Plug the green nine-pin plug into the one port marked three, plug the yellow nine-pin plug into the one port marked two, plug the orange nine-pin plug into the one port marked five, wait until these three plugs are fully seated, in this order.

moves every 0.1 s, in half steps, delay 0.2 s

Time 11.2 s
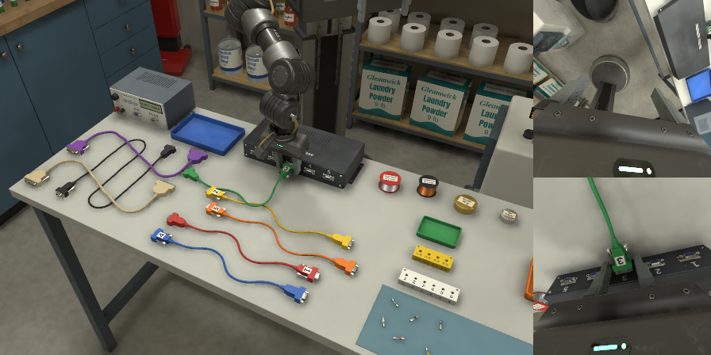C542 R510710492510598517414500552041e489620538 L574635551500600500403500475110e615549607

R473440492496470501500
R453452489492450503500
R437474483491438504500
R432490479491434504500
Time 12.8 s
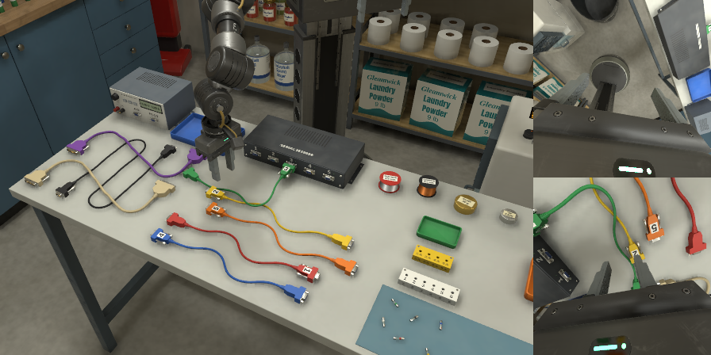C542 R467701479502600499437500422041e476617542 L574635551500600500403500475110e615550607

R481510494
hold
hold
hold
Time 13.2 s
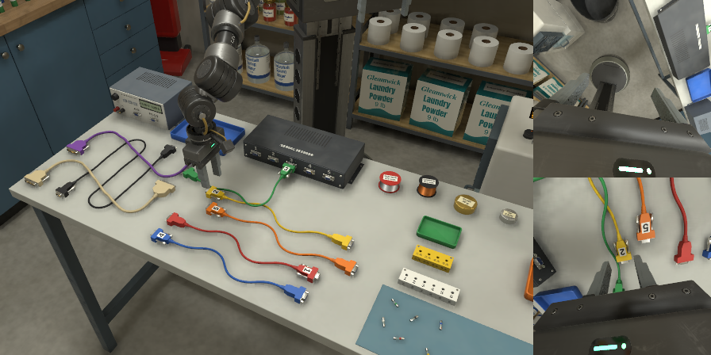C542 R460704477505600498449501414041e478624541 L574635551500600500403500475110e615549607

hold
R498516497
R495532496
R496544498
R498542497e512542499
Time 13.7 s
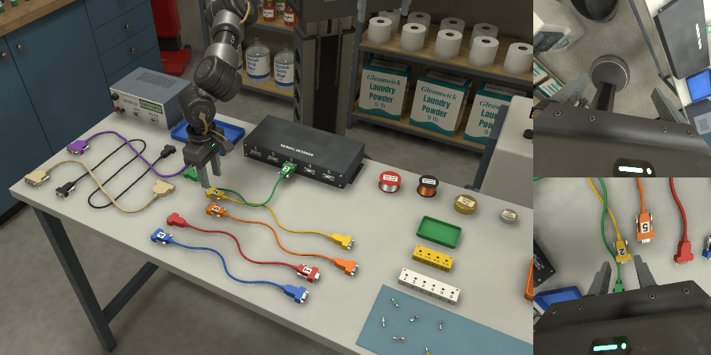C542 R460705477505600497449500414041e478625541 L574635551500600500403500475110e615549607

R501536497e513540501
R502526499e512532499
R500514500e504516499
Re502506499
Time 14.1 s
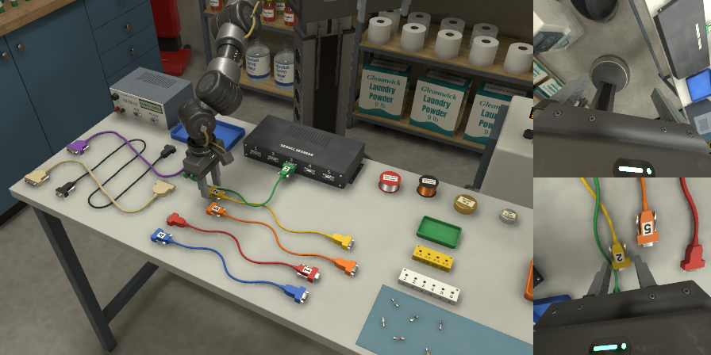C542 R459713476505600498449501414041e480633541 L574635551500600500403500475110e615550607

hold
R500500500498500501460
hold
hold
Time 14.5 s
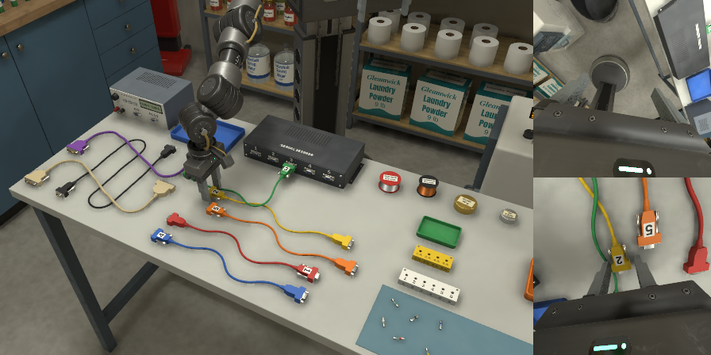C542 R460715476505600497449500414041e481635541 L574635551500600500403500475110e615550607

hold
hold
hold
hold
